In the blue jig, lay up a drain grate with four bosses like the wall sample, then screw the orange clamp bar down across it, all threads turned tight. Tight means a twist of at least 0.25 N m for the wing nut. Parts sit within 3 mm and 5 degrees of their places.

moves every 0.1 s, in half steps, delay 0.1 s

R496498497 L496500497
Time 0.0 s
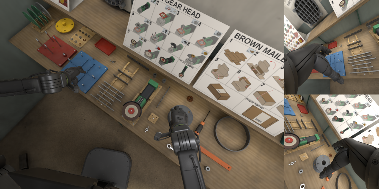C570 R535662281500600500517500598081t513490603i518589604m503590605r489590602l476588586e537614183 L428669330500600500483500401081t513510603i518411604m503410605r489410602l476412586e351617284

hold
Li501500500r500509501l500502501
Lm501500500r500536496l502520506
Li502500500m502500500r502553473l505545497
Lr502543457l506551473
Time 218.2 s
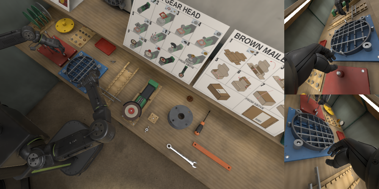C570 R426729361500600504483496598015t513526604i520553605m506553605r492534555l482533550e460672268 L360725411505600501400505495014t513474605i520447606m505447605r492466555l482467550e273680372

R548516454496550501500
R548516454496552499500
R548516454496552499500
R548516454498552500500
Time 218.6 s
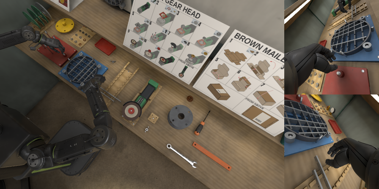C570 R434732354500600503511497599015t513526604i520553605m506553605r492534555l482533550e462672262 L360725411505600501400505495014t513474605i520447606m505447605r492466555l482467550e273680372

R548516454498550502500
R548516454498550502500
R547516456498548502500e504502480
R543514459496546499500e503500484
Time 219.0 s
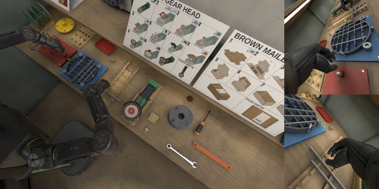C570 R442735347500600502538499593015t513526604i520553605m506553605r492534555l482533550e463673257 L360725411505600501400505495014t513474605i520447606m505447605r492466555l482467550e273680372

R530508471498534500500
R518504483
hold
R501500496
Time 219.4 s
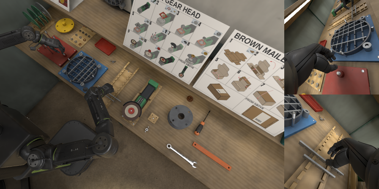C570 R448737342500600501556500583015t513526604i520553605m506553605r492534555l482533550e464674254 L360725411505600501400505495014t513474605i520447606m505447605r492466555l482467550e273680372

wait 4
R498500500
hold
hold
hold
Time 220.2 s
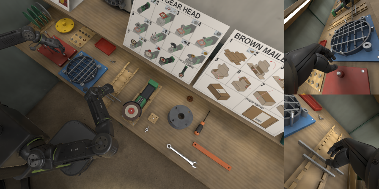C570 R448737342500600500557500582015t513526604i520553605m506553605r492534555l482533550e464674254 L360725411505600501400505495014t513474605i520447606m505447605r492466555l482467550e273680372

R496516499
R496534499498500500500
R496548499
R498548500
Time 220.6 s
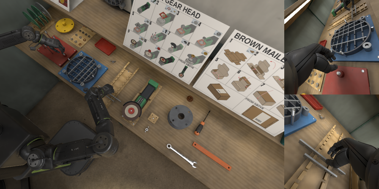C570 R447740342500600500557500582015t513526604i520553605m506553605r492534555l482533550e464675255 L360725411505600501400505495014t513474605i520447606m505447605r492466555l482467550e273680372

R498534500
hold
hold
Rt500502500i500498500m500498500
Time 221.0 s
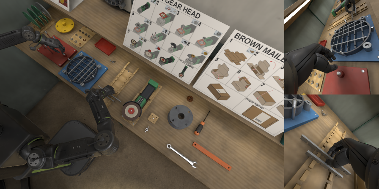C570 R447745343500600499557501582015t513526604i520553605m506553605r492534555l482533550e464678257 L360725411505600501400505495014t513474605i520447606m505447605r492466555l482467550e273680372

Rt500504500i500496500m500495500
Ri500496500
Rt500504500i500495500m500495500
Rt500504500i500495500m500495500
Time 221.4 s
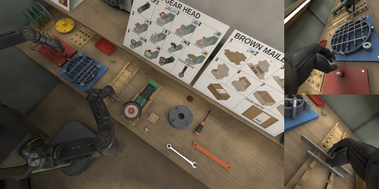C570 R447745343500600499557500582007t513529604i520549605m506548605r492534555l482533550e464678257 L360725411505600501400505495014t513474605i520447606m505447605r492466555l482467550e273680372

Ri500495500m500495500
Rt500501500m499500500
Rt501514495i498493497m499493496r500500499l500500499
Rt503528485i496486493m498486491r500500498l500500498
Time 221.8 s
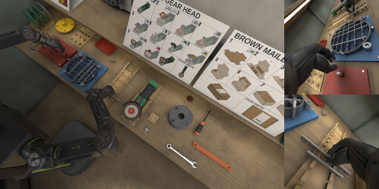C570 R447745343500600499557500582003t513531605i521546606m505546606r492534555l482533550e464678257 L360725411505600501400505495014t513474605i520447606m505447605r492466555l482467550e273680372

Rt506537476i495481489m498480487r500500497l501500498
Rm497481488l501501498
Rt505535477i494480490m496480488r500500498l501501498
Ri495480489r500500498l500500498
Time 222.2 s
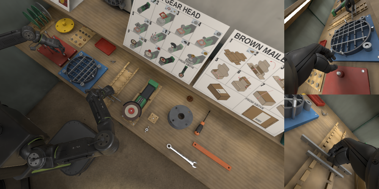C570 R447746343500600499557500582000t513534603i519545605m506545605r492534552l483533547e464678257 L360725411505600501400505495014t513474605i520447606m505447605r492466555l482467550e273680372

Rm497480487r500500498l500500498
hold
Rr500500498l500500498
hold
R499494496
R498478498r500501499l500501499
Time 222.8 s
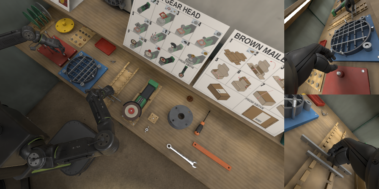C570 R447745343500600499557500582000t513534603i521545605m506545605r492534549l482533544e464678257 L360725411505600501400505495014t513474605i520447606m505447605r492466555l482467550e273680372

R496460499500496500500
R484450511502486500500e496476501
R467450524502474498500r499501499l500501499e491470515
R454456538502462498500
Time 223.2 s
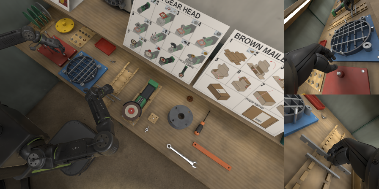C570 R446740343500600500554500584000t513534603i521545605m506545605r492534548l482534543e464676256 L360725411505600501400505495014t513474605i520447606m505447605r492466555l482467550e272680372

R447460545502456498500
R444462548502452500500
R440464547502450500500
R440468547502450500500
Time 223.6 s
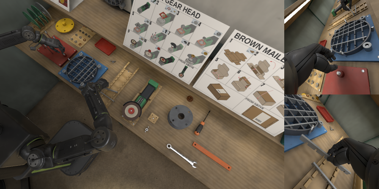C570 R438734351501600501532499595000t513534603i521545605m506545605r491535547l482535543e462672261 L360725411504600501400505495014t513474605i520447606m505447605r492466555l482467550e273680372

R440470547504450501500
R442472548504450501500e484490542
R442474548504450501500e481492545
R442474548504450501500e481496547
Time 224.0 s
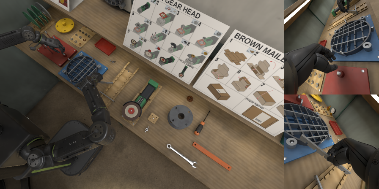C570 R428730359500600502505498600000t513534603i521545605m506545605r491535547l482535543e460670267 L360725411504600501400505495014t513474605i520447606m505447605r492466555l482467550e273680372

R440476547504450501500e480504549
R440480547504452501500e480512551
R440484547504452501500e477518557
R442492548504450501500e474524560
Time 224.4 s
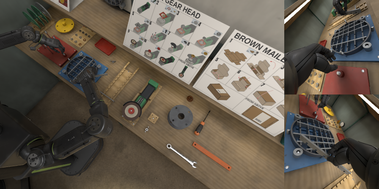C570 R419726367499600503478497598000t513534603i521545605m506545605r491535547l482535543e457670274 L360725411504600501400505495014t513474605i520447606m505447605r492466555l482467550e273680372

R442498548504450501500e474536560
R441506550504450501500e469542563
R442512548504450503500
R442518548504450503500
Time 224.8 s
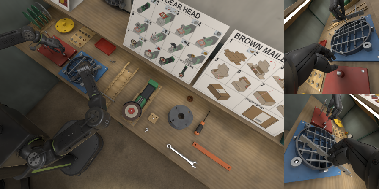C570 R409727375498600504453496588000t513534603i521545605m506545605r491535547l482535543e453674284 L360725411504600501400505495014t513474605i520447606m505447605r492466555l482467550e273680372

R440520547504450503500
R440522547504450503500t507535478m497479486r500501499
R442522546504452503500
R449526541504458501500
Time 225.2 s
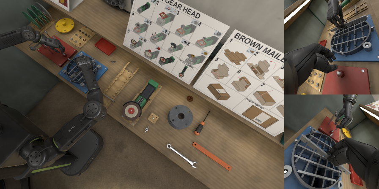C570 R400730383496600504430494572000t513534604i521545605m506545605r491536547l482535542e446683295 L360725411505600501400505495014t513474605i520447606m505447605r492466555l482467550e272680372

R457530532504464501500
R472524519502476500500
hold
hold
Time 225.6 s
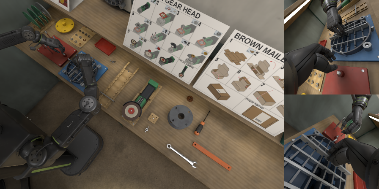C570 R393734388494600504418493557000t513534604i521545605m506545605r491536547l482535542e437690303 L360725411505600501400505495014t513474605i520447606m505447605r492466555l482467550e272680372

hold
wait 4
R503496496
hold
hold
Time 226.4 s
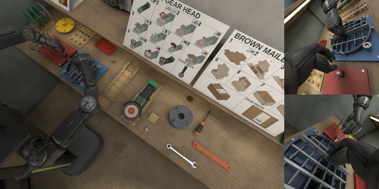C570 R393735389494600504418493556000t513534604i521545605m506545605r491536547l482535542e436691304 L360725411505600501400505495014t513474605i520447606m505447605r492466555l482467550e272680372

hold
R498504498502500500500
R494510497504500501500
R492514500
R489512502504500501500
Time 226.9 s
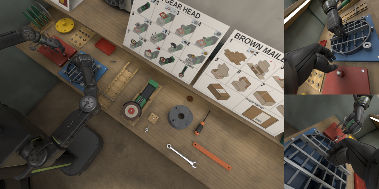C570 R393736389494600505418492556000t513534604i521545605m506545605r491536547l482535542e436692304 L360725411505600501400505495014t513474605i520447606m505447605r492466555l482467550e272680372

R491510502
R494510499
R496510497
R498512498
